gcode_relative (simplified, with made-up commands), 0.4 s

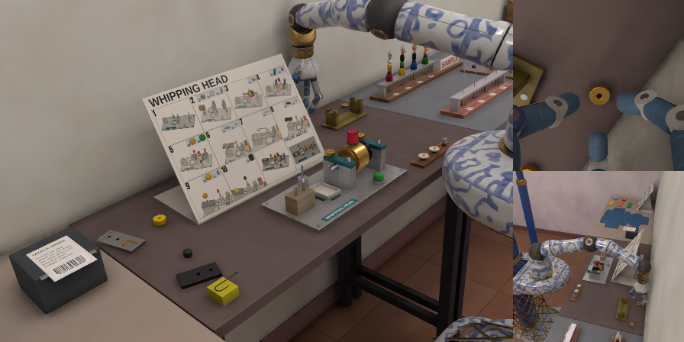R 711 -22 51, 5 0 -100, 100 -2 5, 38, tips 0 -27 146, 23 13 147, -23 13 146. Base. Camera -261 1056 581, 67 -60 -45, -70 -71 -9

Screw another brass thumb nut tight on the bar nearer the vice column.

G91 G1 X1.0 Y-0.4 Z-6.5 A0.0 B-0.1 C0.2 S37.8
